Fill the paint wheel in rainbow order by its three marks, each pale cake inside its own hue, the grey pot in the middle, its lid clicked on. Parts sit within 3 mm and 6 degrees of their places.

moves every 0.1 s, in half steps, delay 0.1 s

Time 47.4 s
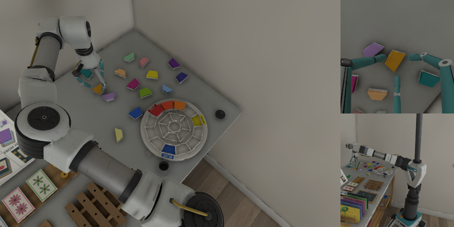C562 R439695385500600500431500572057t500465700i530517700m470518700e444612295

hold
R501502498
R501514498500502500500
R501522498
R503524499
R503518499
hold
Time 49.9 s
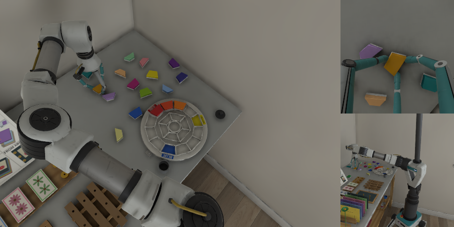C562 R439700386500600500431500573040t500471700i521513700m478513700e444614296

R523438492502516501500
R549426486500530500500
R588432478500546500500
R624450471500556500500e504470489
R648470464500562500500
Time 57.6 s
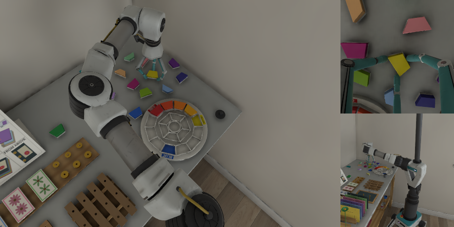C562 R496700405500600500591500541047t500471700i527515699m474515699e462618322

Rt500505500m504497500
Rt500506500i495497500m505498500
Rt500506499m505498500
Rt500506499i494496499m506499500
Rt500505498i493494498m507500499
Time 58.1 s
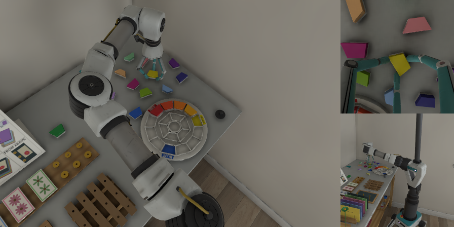C562 R496700405500600500591500541040t500476700i526516701m478512700e462618322

Rt500503498i494494498m507500498
hold
hold
hold
R501482498
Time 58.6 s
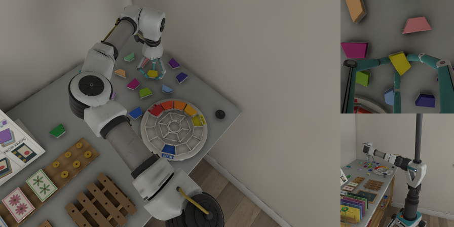C562 R496700405500600500591500541038t500477698i528515700m480512699e462618322

R505464496501494498500
R512442486501476498500
R528430470500454500500e498468487
R551434446500432500500
R572446424499416502500
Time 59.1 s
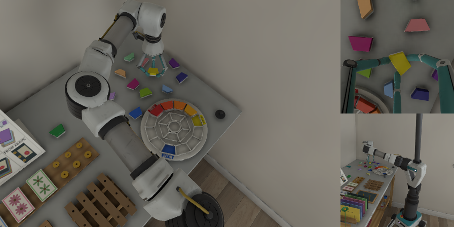C562 R499691402500600500584500555038t500477698i528514700m480512699e461613319

R586466408500406500500
R592484400500402500500e493470480
R596494398498402499500e498466483
R597496396498402499500
R597498396498400499500
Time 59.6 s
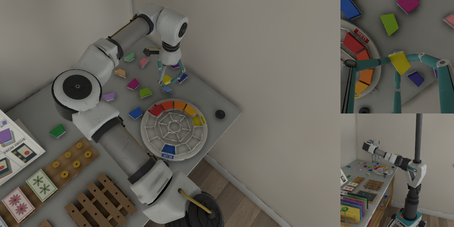C562 R516686383499600501532499595038t500477698i528514700m481512699e459604314

R597498396498400499500
R594498397498402499500
R592498400498404499500
R586500408498412499500
R577502419498420499500
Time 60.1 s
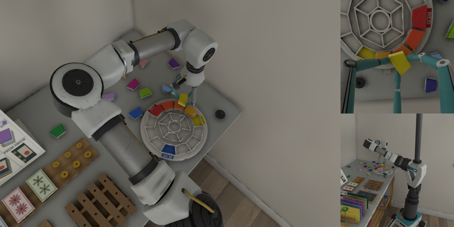C562 R536686362499600500463499593038t500477698i528514700m481512699e463598314

R564510435499434497500
R549518449498446499500
R530524466498462499500
R518524480500476500500
hold
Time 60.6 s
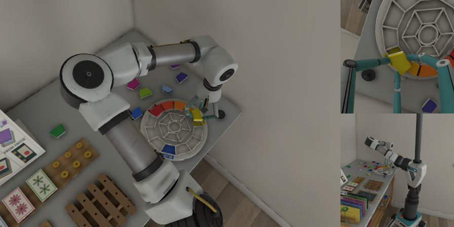C562 R546689351499600500429500571038t500477698i528514700m481512699e467595317

hold
R503500499
hold
hold
hold
R505508498
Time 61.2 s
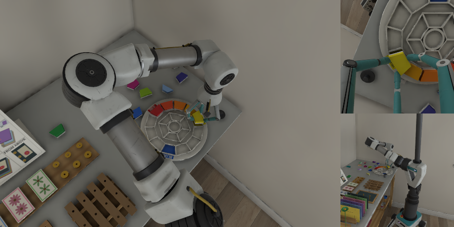C562 R547691350500600500426500567038t500477698i528514700m481512699e467595317

R505516498500502500500
R505522498
R503520499e506500506
R504514497e504500505
R503512499
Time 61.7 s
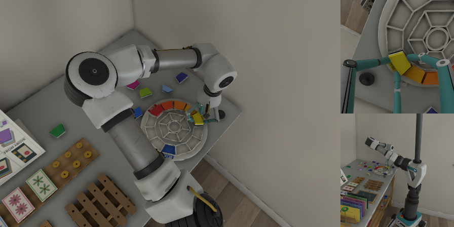C562 R547695350500600500427500568038t500477698i528514700m481512699e468596318

R503512499
R501510498
R501506498
hold
Rt500498501m498501500
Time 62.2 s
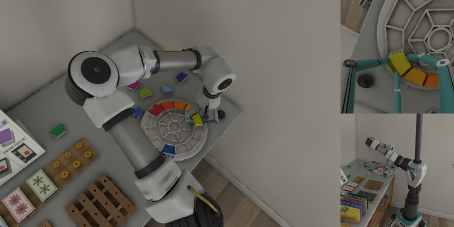C562 R547697350500600500427500568038t500477698i528514700m481512699e469596319

Rt500499502i493496499m496501501
Rm495502501
hold
Ri497498499m500501500
Rt500500499i500500499m503498499
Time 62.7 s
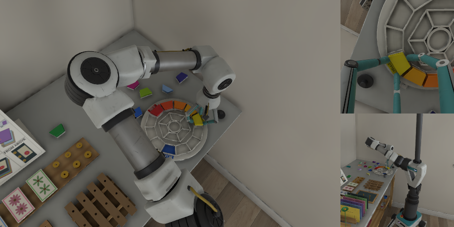C562 R547697350500600500426500568042t500476700i527514701m476513700e469596319

Rt500499499i501500499m502499499
R503498499t500498500i501501500m500500499
R503484499500502500500t500497500i502501500m499501500
R503464499500504500500t500496500i502501500m498502500
R486446508500518500500t500491500i505503500m493504501
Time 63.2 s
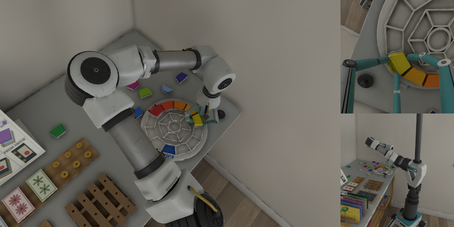C562 R547696350500600500427500568045t500473699i530516700m477513699e469596319

R455440523500540500500i502502499m494504500
R419448542500562500500i500501499m495503500
R387468559500580500500i498500500
R368486568500588500500m499501500
R361496573500594500500
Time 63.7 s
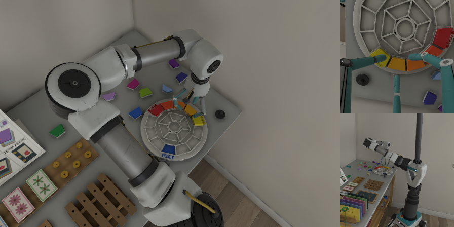C562 R530686359501600500462500593057t500465699i531518700m470517699e458598309

R358498574502594501500i499500500
R361500573501594503500
R368504568501588503500
R381512562501580503500e480534491
R403522551502570501500e487530495
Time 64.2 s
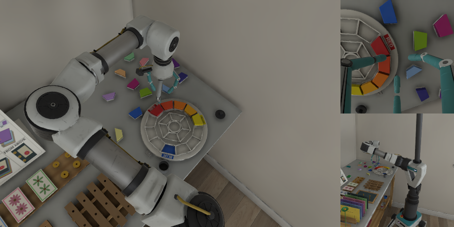C562 R501687374501600499526501597057t500465699i530518700m470517699e449607302

R427532537502558501500e492530502
R451536526502544501500
R474534513502530501500
R493526505
R500514500501508503500
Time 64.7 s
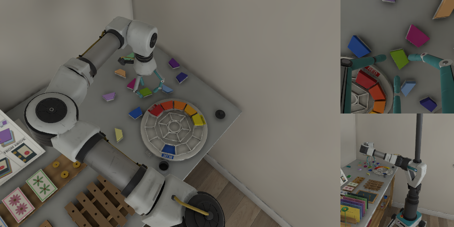C562 R491694380501600499553500585057t500465699i530518700m470517699e448611301

hold
R503498499
hold
hold
R501508498
R502518497503500499500
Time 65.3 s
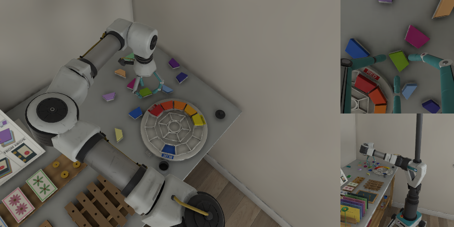C562 R490695380500600500555500583057t500465699i530518700m470517699e448612302

R502524497
R501522498
hold
R503506499
hold
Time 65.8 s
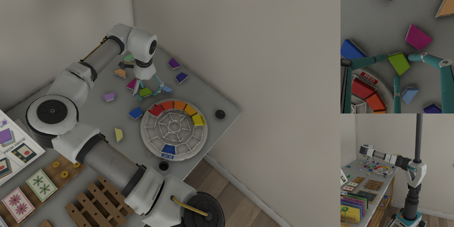C562 R490700380500600501555499583057t500465699i530518700m470517699e447614302

R502498497
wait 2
Rt500505500i495497500m504498500
hold
Rt500505500i495497500m504498500
Rt500505500i495497500m504498500
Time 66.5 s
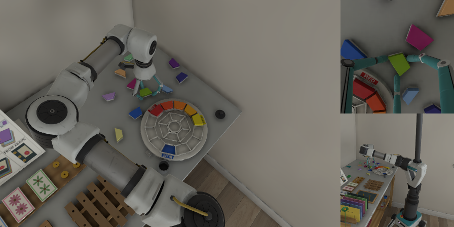C562 R490700380500600501555499583048t500470699i526515700m473515699e447614301

Rt500505500i495497500m504498500
Rt500505500i494497499m504498500
Rt500505500i493496499m504499501
Rt500506499i493495498m504499500
Rt500506499m505500500
Rt500507498m507499499
Ri494494498m509499498
